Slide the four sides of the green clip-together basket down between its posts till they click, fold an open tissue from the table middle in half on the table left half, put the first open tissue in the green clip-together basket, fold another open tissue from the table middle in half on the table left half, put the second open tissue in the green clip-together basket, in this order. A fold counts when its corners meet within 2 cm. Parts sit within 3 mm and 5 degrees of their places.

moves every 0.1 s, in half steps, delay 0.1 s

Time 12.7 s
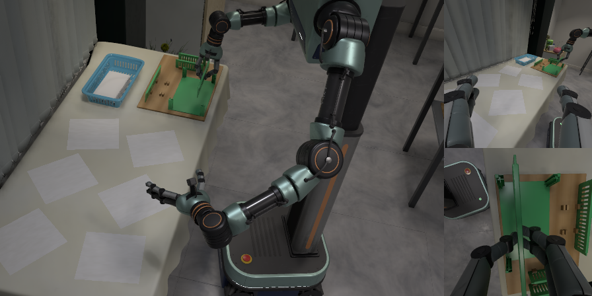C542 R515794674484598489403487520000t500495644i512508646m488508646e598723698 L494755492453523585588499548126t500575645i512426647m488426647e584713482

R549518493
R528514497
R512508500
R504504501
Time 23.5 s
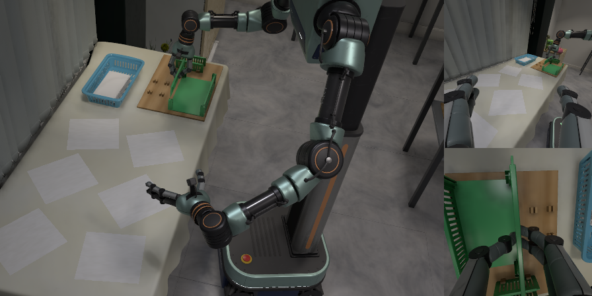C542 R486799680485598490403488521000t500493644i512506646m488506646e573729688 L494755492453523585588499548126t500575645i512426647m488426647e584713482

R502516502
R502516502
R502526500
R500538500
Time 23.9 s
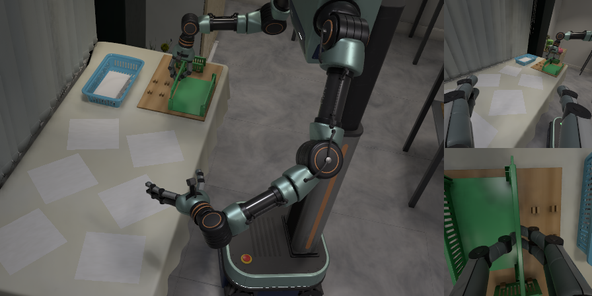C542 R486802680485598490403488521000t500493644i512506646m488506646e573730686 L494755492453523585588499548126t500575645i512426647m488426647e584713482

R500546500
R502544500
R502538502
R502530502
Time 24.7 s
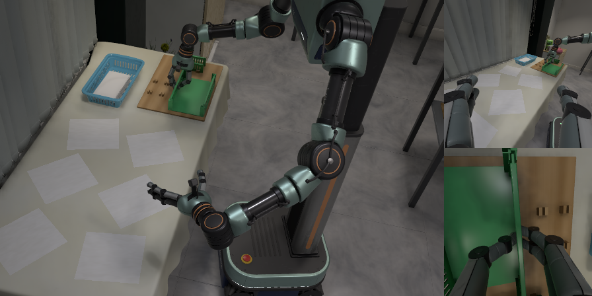C542 R486813679484598490403486521000t500494643i512506646m488506645e569731682 L495755492453523585588499548126t500575645i512426647m488426647e584713483

R504496501
R504490501
R502490502
hold
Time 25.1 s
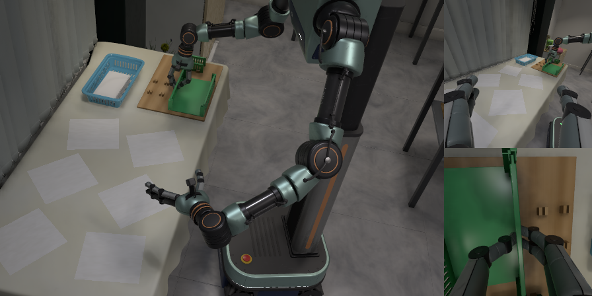C542 R486812679485598490403488521000t500494643i512506646m488506646e571731683 L494755492453523585588499548126t500575645i512426647m488426647e584713482

hold
hold
hold
R502500502
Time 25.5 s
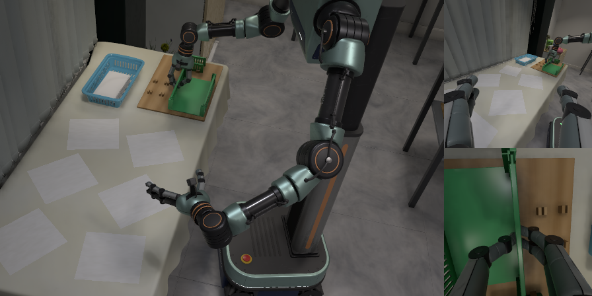C542 R486811679485598489403488521000t500494644i512506646m488506646e571731683 L494755492453523585588499548126t500575645i512426647m488426647e584713482

R502502502t500525485i500478489m500480490
R502502500t500509496i500492497m500493497
Rt500499500i500501500m500501500
Rt500498500i500502500m500502500
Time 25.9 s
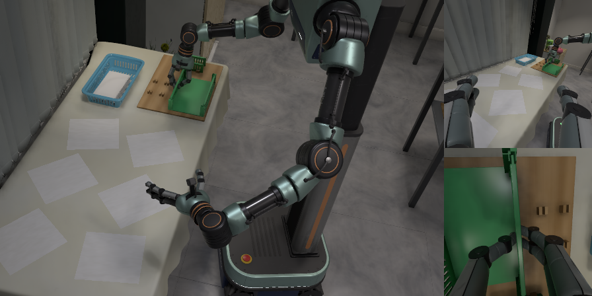C542 R486812679485598489403488521000t500493644i512506647m488507646e571731683 L494755492453523585588499548126t500575645i512426647m488426647e584713482

Rt500497499i500503499m500503499
Rt500497499i500503499m500503499
Rt500490500i500510499m500508500
Rt500492501i500509500m500508501
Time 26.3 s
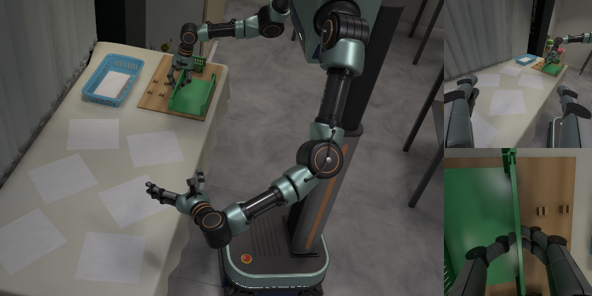C542 R486812679485598490403488521003t500490644i512509646m488510645e571731683 L494755492453523585588499548126t500575645i512426647m488426647e584713482

hold
Rt500498501
R502498502
R502492502
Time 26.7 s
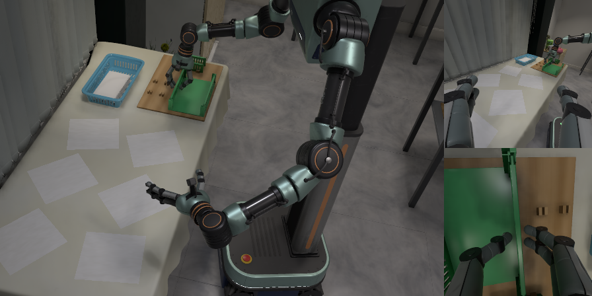C542 R486812679485598490403488521019t500482645i512518646m488517646e570731683 L494755492453523585588499548126t500575645i512426647m488426647e584713482

R502482502
R503468504500502500500
R503458507500506500500
R507458513500512500500
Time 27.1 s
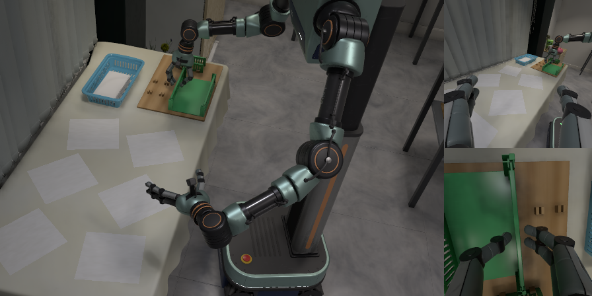C542 R486807680485598490403488522020t500481645i512518646m488517646e572730684 L494755492453523585588499548126t500575645i512426647m488426647e584713482

R508466519500518500500
R507480527498528500500
R508492531498534500500
R511498535500536500500
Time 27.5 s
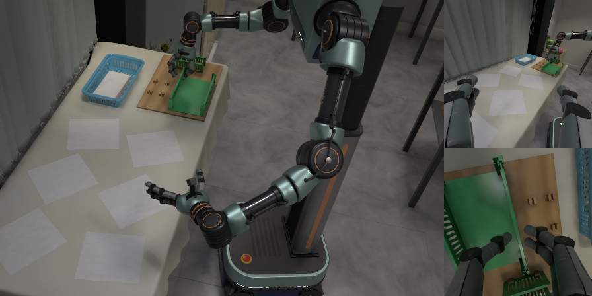C542 R487801683484598492407488535020t500481645i512518646m488517646e575729689 L494755492453523585588499548126t500575645i512426647m488426647e584713482

R511500535500536500500
R511502535500536502500
R511502535500536502500
R511500535500538500500
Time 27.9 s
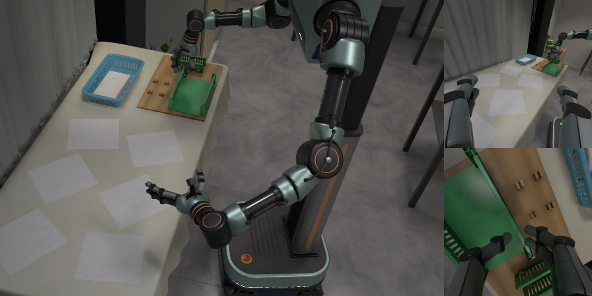C542 R489802691481598497422487561020t500481645i512518646m488517646e577727694 L494755492453523585588499548126t500575645i512426647m488426647e584713482

R511500535500538500500
R511502535500538500500
R511502535500536500500
R511500535500536500500
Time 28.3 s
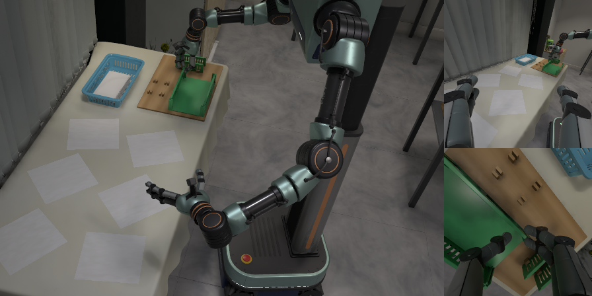C542 R491802699481598502442488580020t500481645i512518646m488517646e579725697 L494755492453523585588499548126t500575645i512426647m488426647e584713482

R511500537500538500500
R511502535500536500500
R511502535500536500500
R509500535500536502500
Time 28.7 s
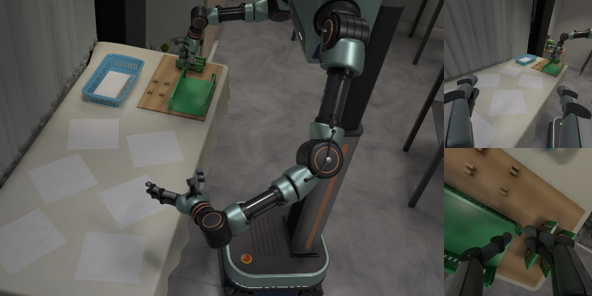C542 R493803705483598506462488592020t500481645i512518646m488517646e579723700 L494755492453523585588499548126t500575645i512426647m488426647e584713482

R509500535500538502500
R511500535500538500500
R511500535500536500500
R511502535500536500500
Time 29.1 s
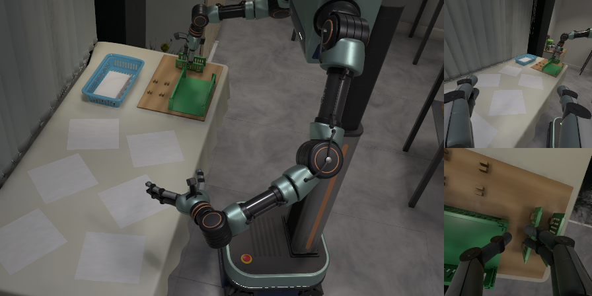C542 R494803713484598510489488599020t500481645i512518646m488517646e579721703 L494755492453523585588499548126t500575645i512426647m488426647e584713482

R510502533500534500500
R508504529500530500500
R506504521500524500500
R505506513500514500500
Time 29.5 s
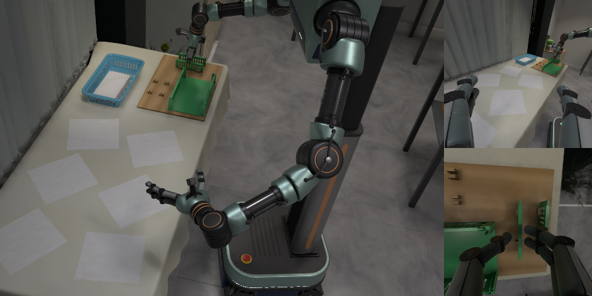C542 R496804720488598514516488598020t500481645i512518646m488517646e578720705 L494755492453523585588499548126t500575645i512426647m488426647e584713482

R503504506502506500500
R504502501
hold
R502498502
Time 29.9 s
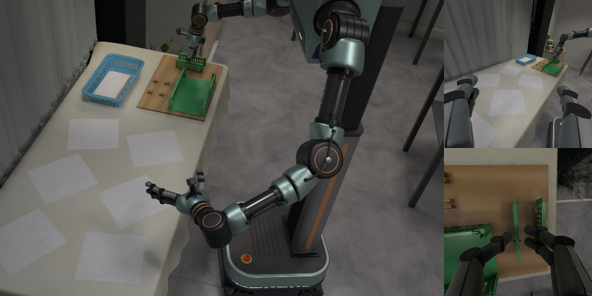C542 R497805721489598515521487597020t500481645i512518646m488517646e578720704 L494755492453523585588499548126t500575645i512426647m488426647e584713482

hold
R500500502
R502506500
R502514500
R500524500
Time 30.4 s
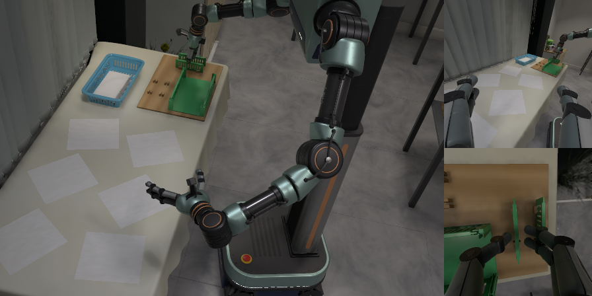C542 R497806722489598515520487597020t500481645i512518646m488517646e577721704 L494755492453523585588499548126t500575645i512426647m488426647e584713482

R500532500t500503500i500497500m500496500
R502528500t500504500i500496500
R502518500t500504500i500496500m500495500
Rt500504500i500496500m500495500
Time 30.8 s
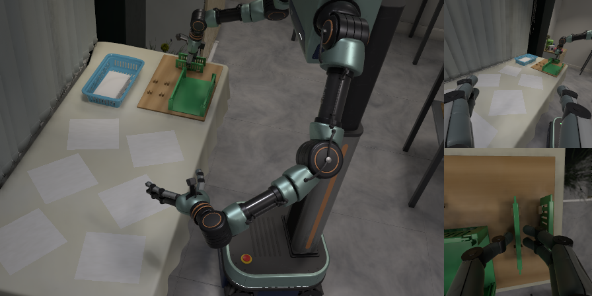C542 R497812722489598515520487597014t500484645i512516646m488514646e575723700 L494755492453523585588499548126t500575645i512426647m488426647e584713482

R502502500t500504500i500496500m500495500
Rt500504500i500496500m500495500
Rt500504500i500496500m500495500
Rt500504500i500496500m500495500
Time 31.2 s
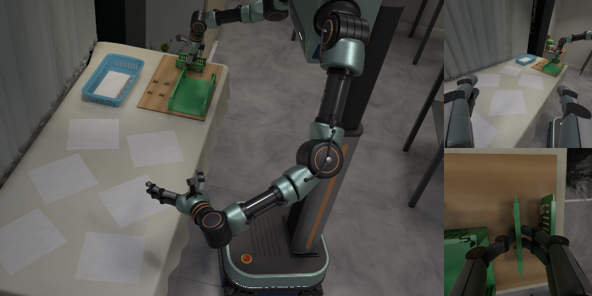C542 R497813722489598515520487597005t500489645i512511646m488509647e575723700 L494755492453523585588499548126t500575645i512426647m488426647e584713482

Rt500504500i500496500
R502494502t500499500i500495500m500500499
R502490502t500501500i500499500m500498499
R500480500t500515492i500491495m500487494
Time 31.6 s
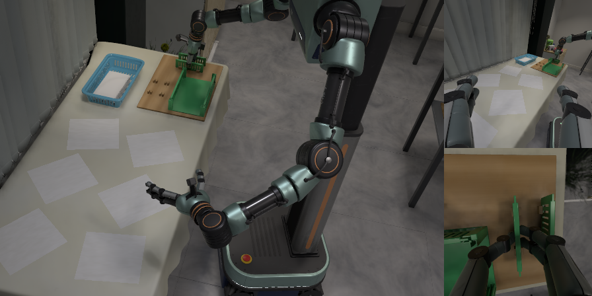C542 R497813722489598515520487597001t500490646i512508647m488508647e575723700 L494755492453523585588499548126t500575645i512426647m488426647e584713482

R502466500t500528484i500482490m500478489
R502448498t500534475i500474484m500472483
R503434495t500533477
R503430483498500500500
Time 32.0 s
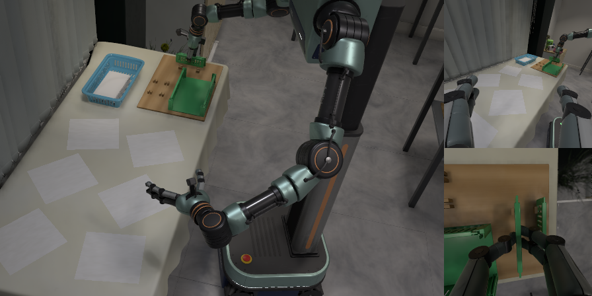C542 R496804721488598515520487597000t500493644i512507646m488506646e577721704 L494755492453523585588499548126t500575645i512426647m488426647e584713482

R503442463t500531478
R503458438498500500500
R501478418498500500500
R502492404496500501500
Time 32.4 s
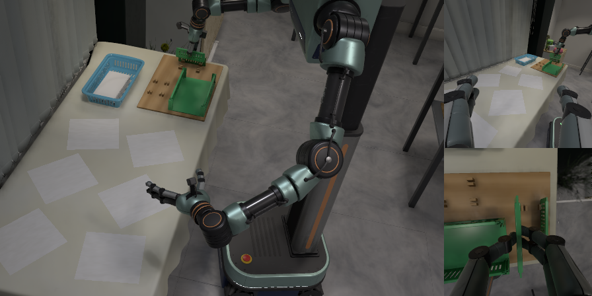C542 R497793712488598514520488597000t500493644i512507646m488506646e581718707 L494755492453523585588499548126t500575645i512426647m488426647e584713482

R502498396
R502498394496500499500
R502498394
R502498396498500500500
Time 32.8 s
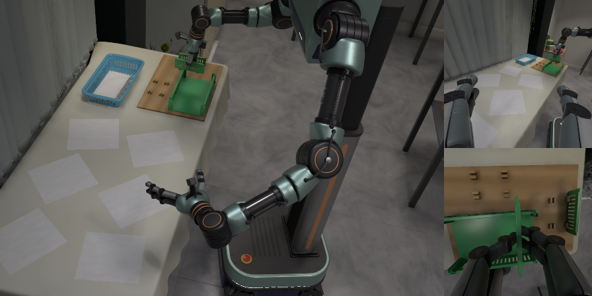C542 R497793690488599512520491597000t500493644i512507646m488506646e583727694 L494755492453523585588499548126t500575645i512426647m488426647e584713482

R502500396496500501500
R503500398
R502500396
R501502398496500501500
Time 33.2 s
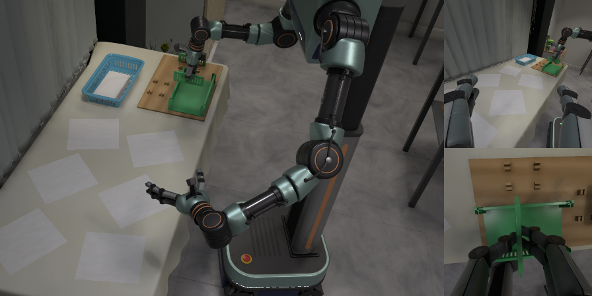C542 R497793667488599510520492598000t500493644i512507646m488506646e583735673 L494755492453523585588499548126t500575645i512426647m488426647e584713482

R501506410
R502512426
R503516442
R503518463498498500500
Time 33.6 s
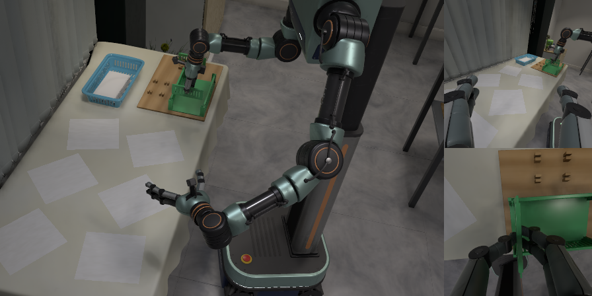C542 R497795649488599509520494598000t500493644i512507646m488506646e583736653 L494755492453523585588499548126t500575645i512426647m488426647e584713482

R501514482
R501508494
hold
hold
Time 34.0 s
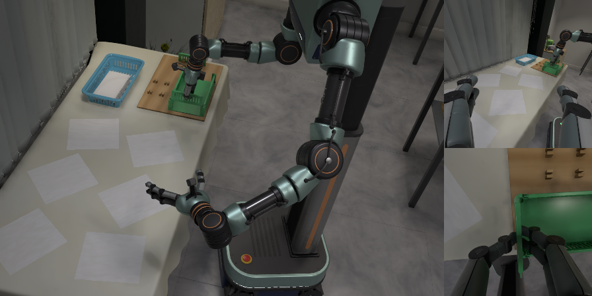C542 R497798645488599508520494598000t500493644i512507646m488506646e583736647 L494755492453523585588499548126t500575645i512426647m488426647e584713482

hold
R503500507502500502500
R504502511504500501500
R503504516506498501500
R503504516508498500500
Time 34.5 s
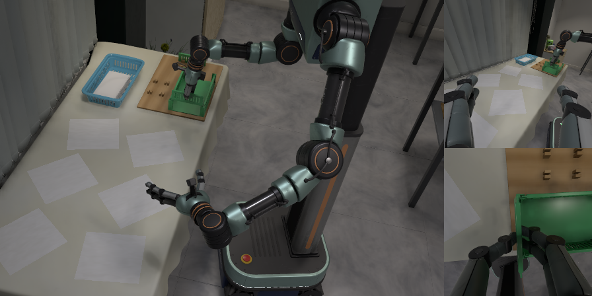C542 R497798646487599510520493598000t500493644i512507646m488506646e584736647 L494755492453523585588499548126t500575645i512426647m488426647e584713482

R502504512
R503506506t500530479i500473483
R503510504
R502516502
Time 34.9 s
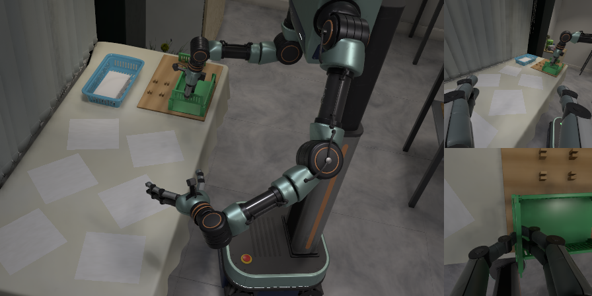C542 R497800648487598513519489598000t500493644i512507646m488506646e584736648 L494755492453523585588499548126t500575645i512426647m488426647e584713482

R502516502
R500516502
R500528502
R502540502
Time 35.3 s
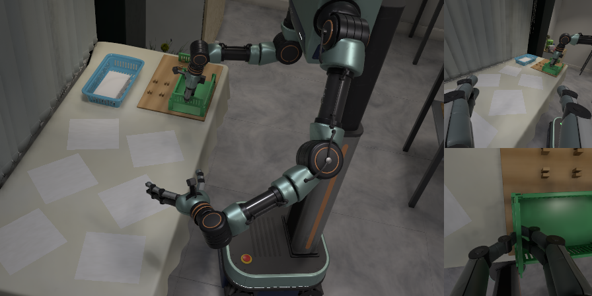C542 R497804648487598513519489598000t500493644i512507646m488506646e584736648 L494755492453523585588499548126t500575645i512426647m488426647e584713482

R502546502
R500544502
R500536502
R502530502
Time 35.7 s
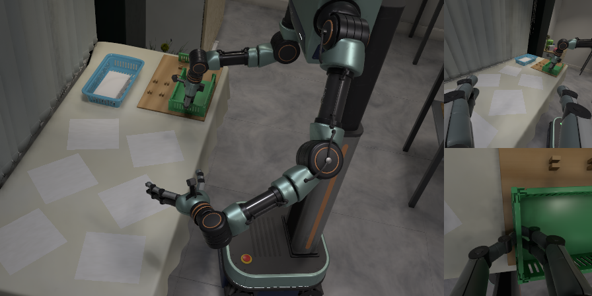C542 R497812648487598513519489598000t500494644i512507645m488506646e582736649 L494755492453523585588499548126t500575645i512426647m488426647e584713482

R504530501t500531479i500475486
hold
R505512503
R507500503
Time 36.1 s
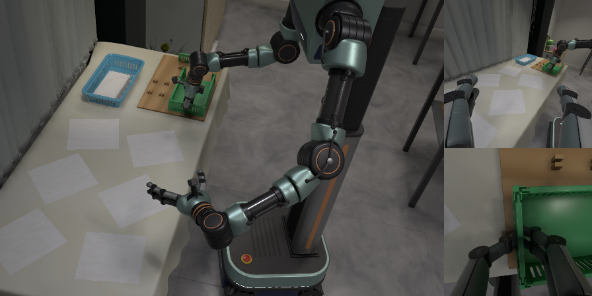C542 R497814647486598514519489598000t500495643i512508646m488508646e581736649 L494755492453523585588499548126t500575645i512426647m488426647e584713483

R505492503
R505486503
R505486503
hold
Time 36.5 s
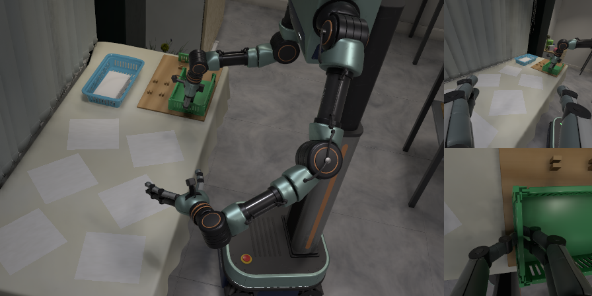C542 R497812648487598513519489598000t500495643i512508646m488508647e582736649 L494755492453523585588499548126t500575645i512426647m488426647e584713482

hold
hold
hold
hold
